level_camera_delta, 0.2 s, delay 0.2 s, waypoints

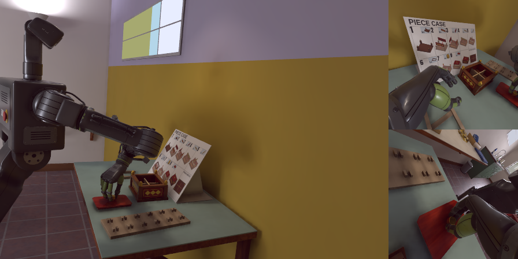R -296 500 1177, -6 100 3, -47 0 -88, 15, tips 16 29 125, 21 61 126, 3 57 125, -10 40 66, -21 39 59. L -308 397 1522, 11 70 -71, -99 3 -13, 34, tips 15 -22 125, 23 -71 126, 6 -71 126, -10 -40 66, -22 -39 60. Base. Camera 535, 1 15 99, 100 -10 0

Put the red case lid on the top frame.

R500486500500502500485t499515496i499494498m501491496r501500500l500500500 L500500500500500500501t500501500i500500500m500500500r500500500l500500500 B500500500
